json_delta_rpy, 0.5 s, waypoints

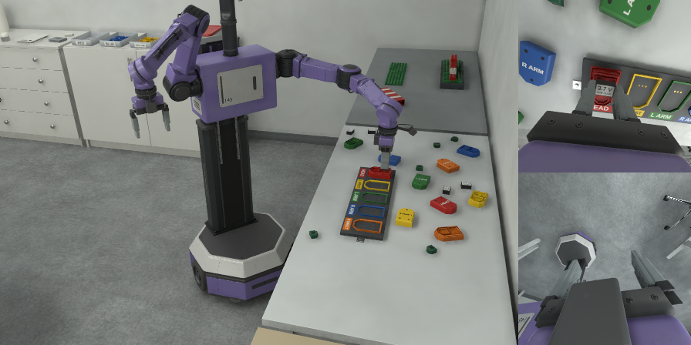R 372 -444 1068, 0 0 -100, 0 -100 0, 94. L 648 336 845, 0 0 -100, 71 -71 0, 33. Base. Camera 1994 -821 1778, -79 37 -48, 45 89 -5

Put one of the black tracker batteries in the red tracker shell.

{"right": {"position": {"x": 0.0, "y": 0.1, "z": 0.0}}, "left": {"position": {"x": 0.7, "y": 0.5, "z": -20.0}, "grip": 0.00}}
